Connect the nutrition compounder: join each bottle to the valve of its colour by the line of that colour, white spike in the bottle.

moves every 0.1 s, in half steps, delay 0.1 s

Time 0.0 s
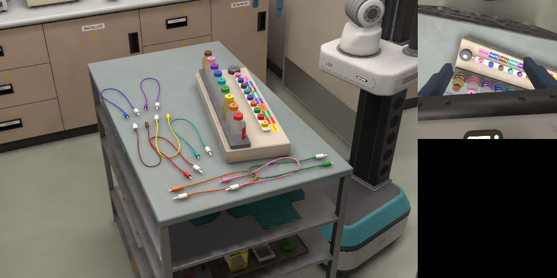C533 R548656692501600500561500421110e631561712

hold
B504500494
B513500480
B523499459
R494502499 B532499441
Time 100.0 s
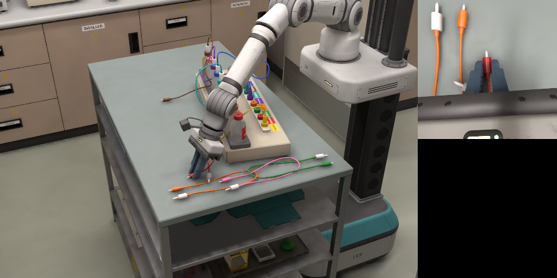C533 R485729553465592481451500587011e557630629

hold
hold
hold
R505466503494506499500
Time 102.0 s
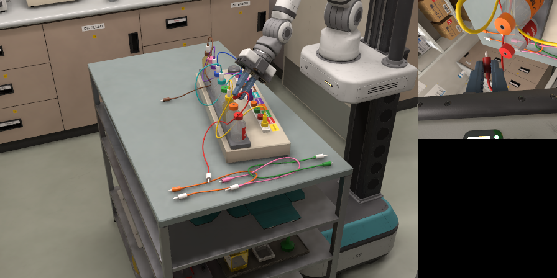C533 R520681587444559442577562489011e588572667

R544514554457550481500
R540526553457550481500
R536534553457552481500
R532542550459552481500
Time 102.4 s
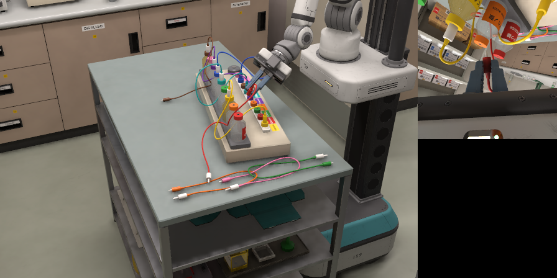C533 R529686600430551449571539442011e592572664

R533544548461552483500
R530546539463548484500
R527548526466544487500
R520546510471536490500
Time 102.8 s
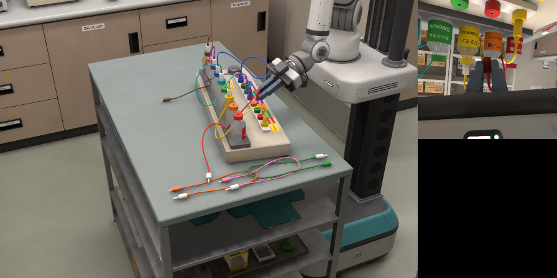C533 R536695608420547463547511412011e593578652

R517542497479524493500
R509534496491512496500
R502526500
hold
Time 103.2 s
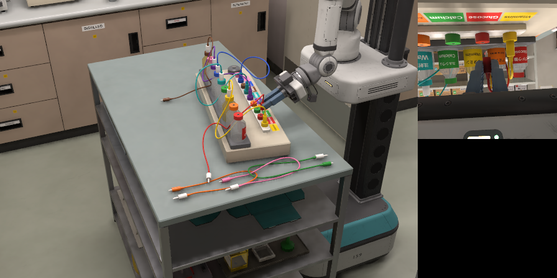C533 R538703608417546469536502407011e593584643

R500502500
hold
hold
R498504502498500500500
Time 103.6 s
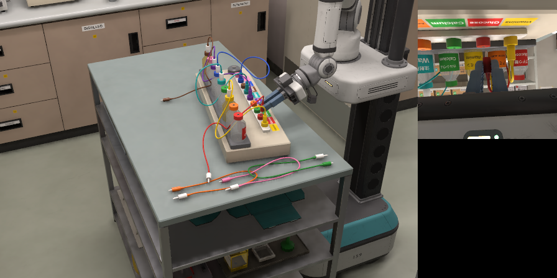C533 R538703608417546469536502407011e593584643

R495506505498500498500
R497506505
R500506502
R502508500
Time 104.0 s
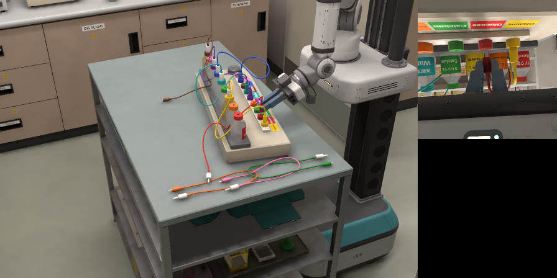C533 R537705609418547468536501407011e591585643

R500512498
R500516500
R500520500
R500526500
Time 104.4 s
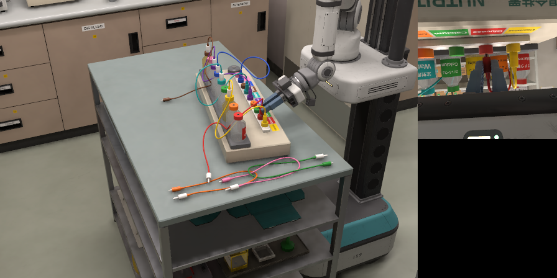C533 R537707609417545468536501407011e591588640

R500530500
R500526500
hold
hold
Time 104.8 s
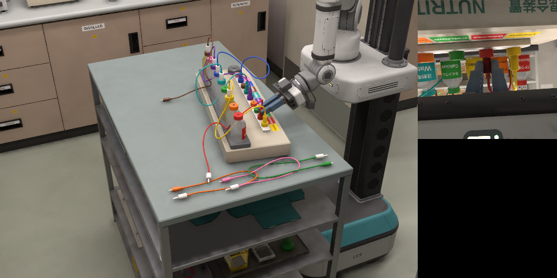C533 R537708609416544468536501407012e590589638

R502512500501500496500
R502502500500500498510
R502500500500500500500
hold
hold
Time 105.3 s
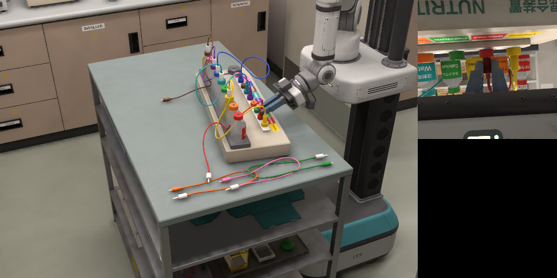C533 R537708609416543468536500407021e590590638

R504496501
R523488509
R544476514498500498500
R562468487489502485500
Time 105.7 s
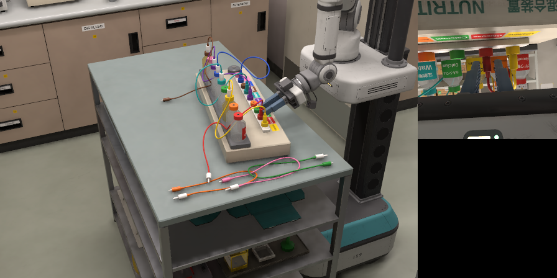C533 R542705610416544467536500407022e595586640

R563468452475504472508
R541476415464506460500
R509486390459506452500
R476490384458508448500
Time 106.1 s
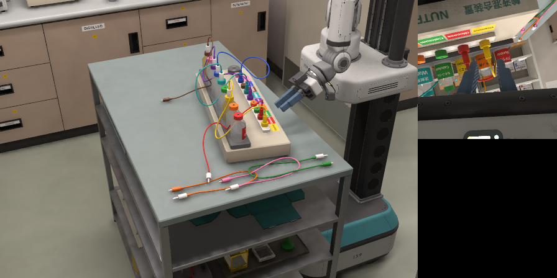C533 R551700594428556459527468409030e601579648

R454494388461510445500
R438496397465514443500
R427500403467516444500
R422506408471522443500
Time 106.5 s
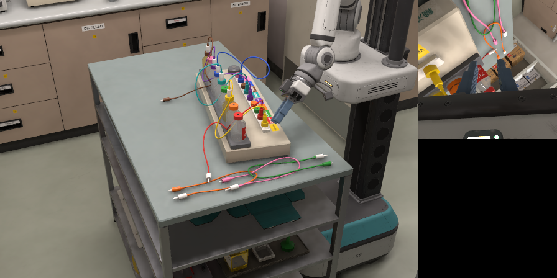C533 R541699573447568449502441419030e591581648

R421510411476528442500
R423512418480534441500
R425516429484538439500
R426518443486544440500
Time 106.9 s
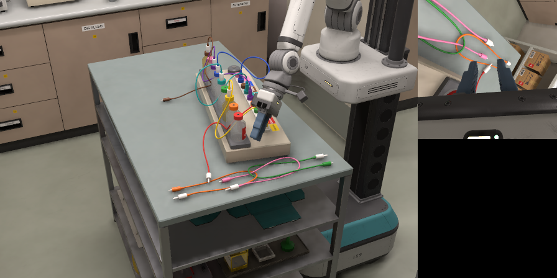C533 R525702555468578446457437435030e577592642

R427520458490546443500
R428528481496548444500
R431532499500552445500
R434534512505550450500
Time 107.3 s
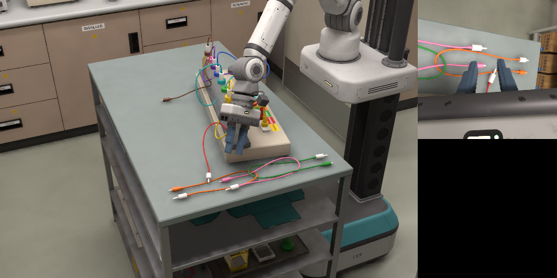C533 R510707547485586451415463461030e564606637

R443532517505546456500
R453530517506540464500
R466526515506534473500
R479524510504522482500
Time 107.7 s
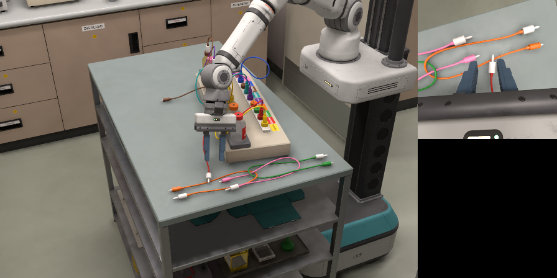C533 R498714550498591458401494492030e555619636

R491522506502510490500
R495512503
hold
hold
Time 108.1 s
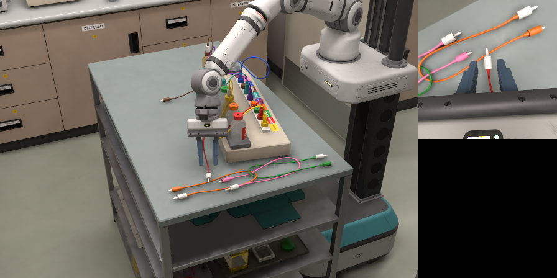C533 R496718551501591460400500499030e553622636

R502500500
R500504500
R502524498500502500500
R502544498
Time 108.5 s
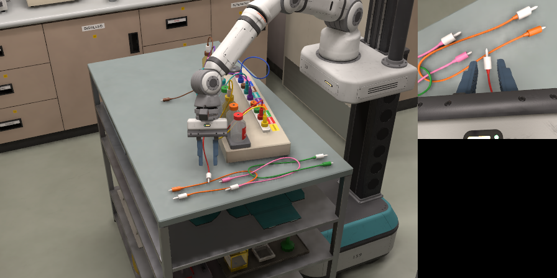C533 R496719551501591459400500499030e553623636

R502548498500502500500
R500536500
R502522502
R500510500500500502470
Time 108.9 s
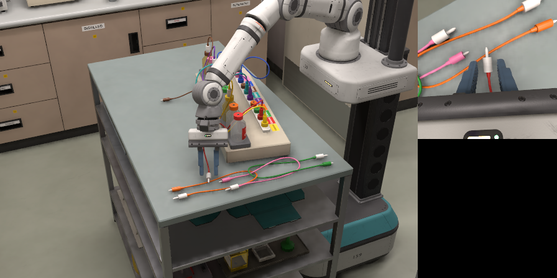C533 R497728551500591460400500500030e551628634

R500504500
R500500500500500500500
hold
hold
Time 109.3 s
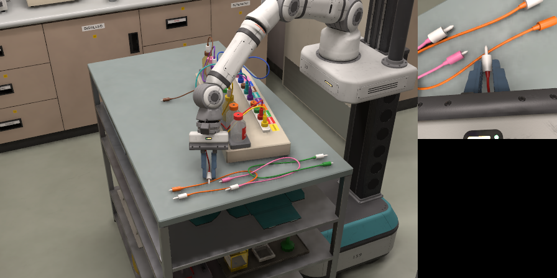C533 R497729551500591459400500500014e551628634

hold
R502494500
R502468502502498502500
R501436504507492508500
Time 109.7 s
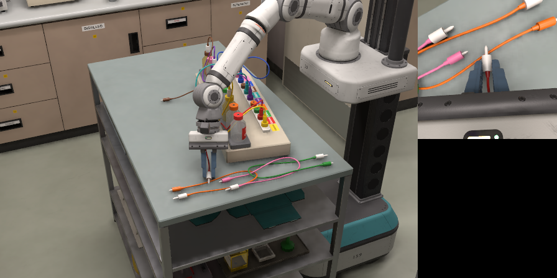C533 R497724551499592460400498499013e552626635

R509420516522478521500
R515420528535466536500
R520426533542460544500
R521432535544458544500
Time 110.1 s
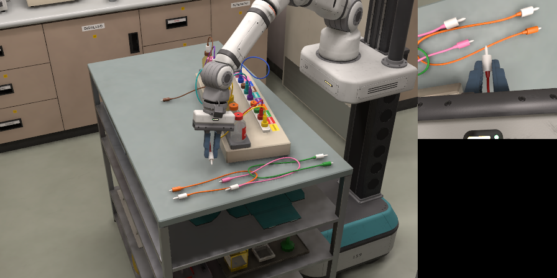C533 R499709556484596479406479475013e561613635

R523436534546458545500
R523436534545458546500
R526436532543458546500
R526438532544458544500
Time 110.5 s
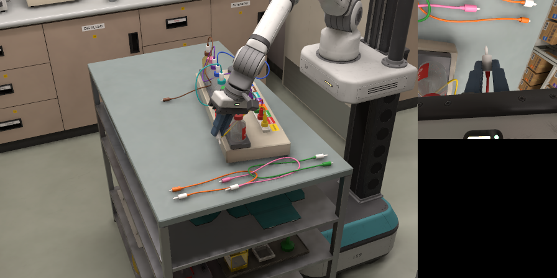C533 R504695564455590499430465438013e574601635

R528440533546458545500
R530442531546458545500
R532446531544458544500
R532454533544460544500
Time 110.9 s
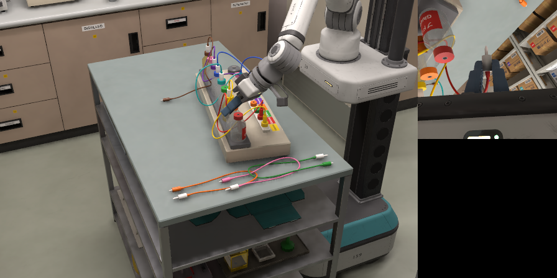C533 R510683571427568507466473410013e586591638

R532468533540462541500
R530482531537464537500
R525500528532470531500
R518516522524478523500
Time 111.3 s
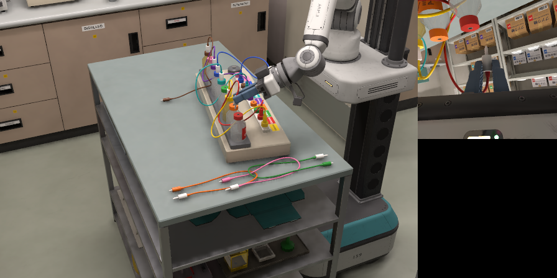C533 R517679578409542499500496400014e592587640

R510524510512488513500
R503524503503498503500
R500516502
hold
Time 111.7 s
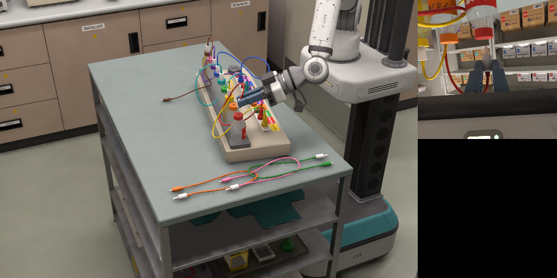C533 R518683579408539498502500400014e592589638

hold
hold
R498484500503488484500
R496472499506478471500
R496480501506476471500
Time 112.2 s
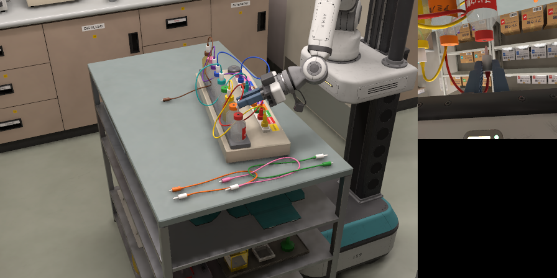C533 R517680579413549492510502401014e592584644

R496502499505480477500
R498518498503490486500
R500520500499496494500
R502514500
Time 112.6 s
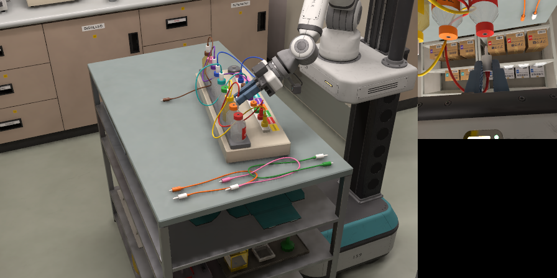C533 R517682579421559485520502402014e591581648

R500506500500500500500
hold
hold
R500504500
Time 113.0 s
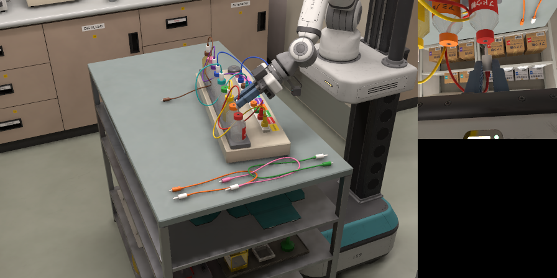C533 R517683579421559485520502402013e591582648

R498512502
R498516502
R500518500
R500522500
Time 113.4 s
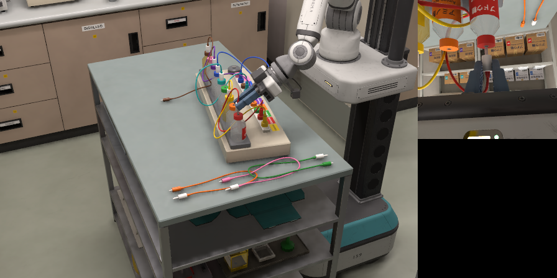C533 R517686579421559485520501402014e590583646

R498530500
R498530500
R498532500
hold
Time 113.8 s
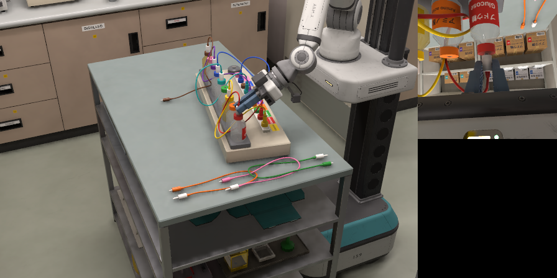C533 R517689579420558484520501402014e589585644

R498524500
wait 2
R498512500500500498500
R500502500500500500510
R500500500500500500507
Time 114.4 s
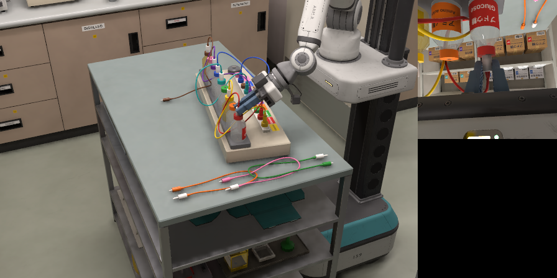C533 R517689579420558484520501402013e589585644

hold
hold
R504496501
R523482505
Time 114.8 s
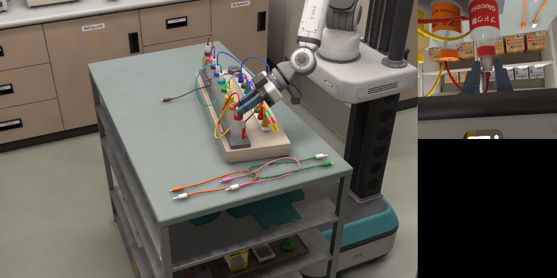C533 R517689579420558484520501402020e589585644

R549468508500500498500
R580464509504502489500
R597476506509504475509
R594504500512504462500
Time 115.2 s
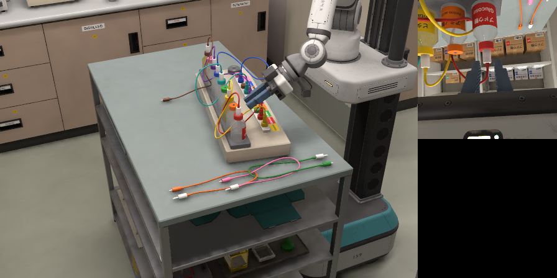C533 R530683581423562486519502402020e598578650

R584532491514506452500
R574548487516506446500
R571554484514504442500
R573558485513502437500
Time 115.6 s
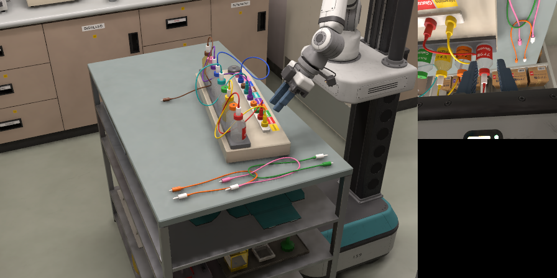C533 R550691579454589499516507402029e599579648

R573560485514502434500
R575562483513500429500
R575562483510498426500
R570560486507498428500
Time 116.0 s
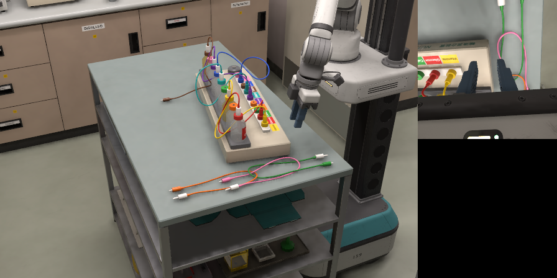C533 R566704576503600508520507402029e591588639

R564554489504498433500
R551548490502500443500
R538542494501500455500
R525536497500500471500
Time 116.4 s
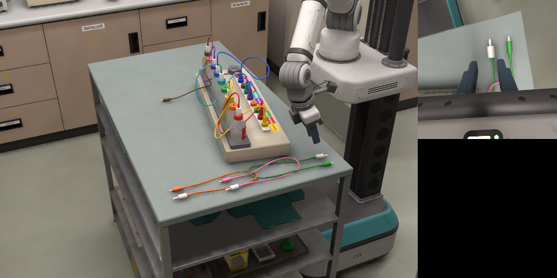C533 R578715574543589511522501403029e582600631

R513526499501500488500
R504514501499500496500
hold
R500502502500500500500
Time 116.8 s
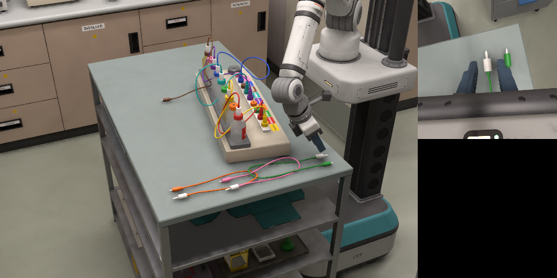C533 R579718574549587511522500402029e580604629

R500500500
R500502500
R500520502500498500500
R500540502500496500500
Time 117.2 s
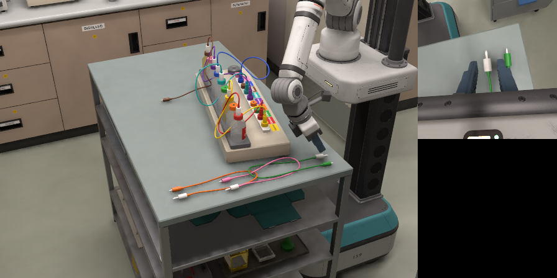C533 R579719574549587511523500403029e580605628

R500542500
R502532500500498500500
R502518500
R500510500500500500470
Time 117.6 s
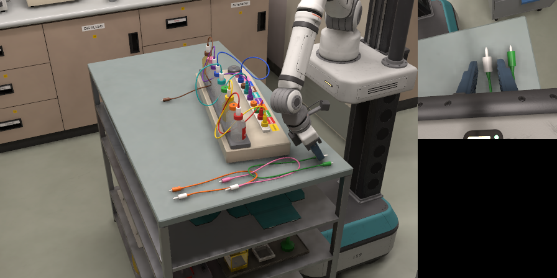C533 R580727574549587512525500403029e579609626

hold
R500502500
R500500500
hold
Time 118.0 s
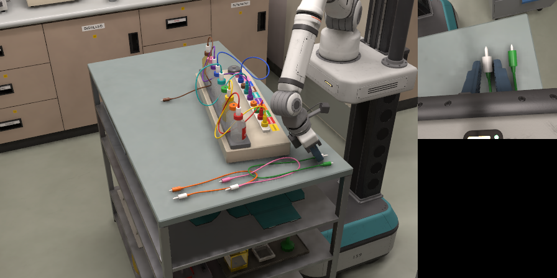C533 R580728574549587512524500403014e579610625

hold
R500494500
R496468501500500502500
R485438503499500506500
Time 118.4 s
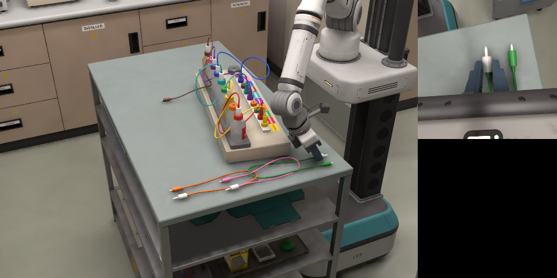C533 R579725574548587512525500403013e579608627

R460416506496502518500
R433408508494502527500
R417406507493502533500
R412410502492502535500
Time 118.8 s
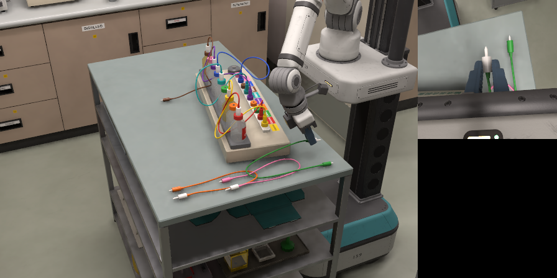C533 R566706575532594507523500403013e582594637

R409414493492502537500
R405420484490504539500
R402428471490504539500
R401438458488504538500
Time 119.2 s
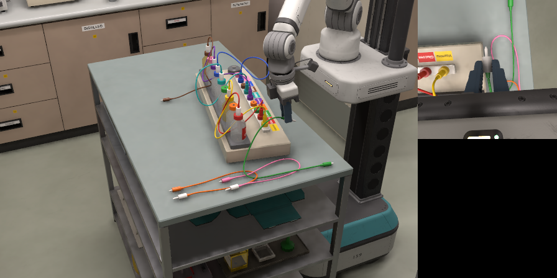C533 R548691573508600501521499402013e583587644

R401448446486504538500
R400454442486504536500
R398460441486504536500
R393466446488504538500
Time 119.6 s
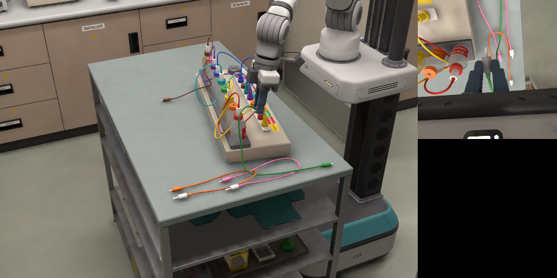C533 R523678559478597490519494402013e580591642

R388472460488504538500
R382478479488504538500
R379488509492504537500
R382496534495506534500
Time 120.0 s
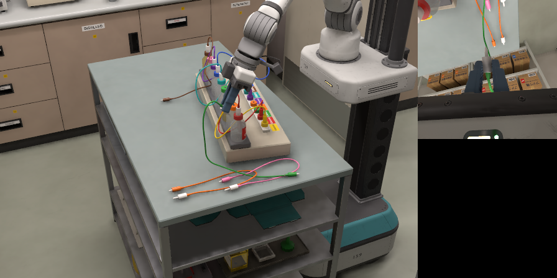C533 R501673554454588484518492402013e575596639

R387498551496506530500
R392498565498506528500
R400490575498506528500
R411478581498504526500
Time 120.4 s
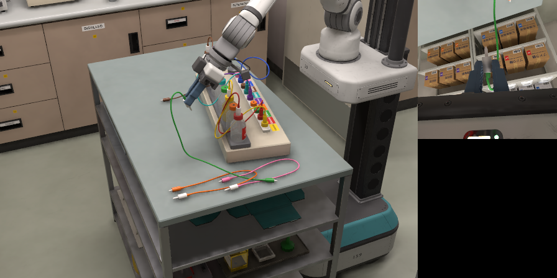C533 R477672566435575484516493401013e568595645

R426460588499504522500
R437446595500506518500
R449438597501506516500
R457434597501504516500
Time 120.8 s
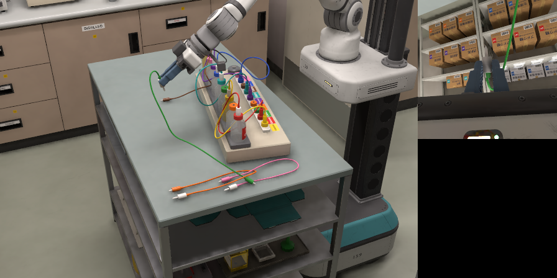C533 R459661588423562486513495401013e567588656

R467430599501504516500
R476436595501504516500
R487460559500504510500
R496488520
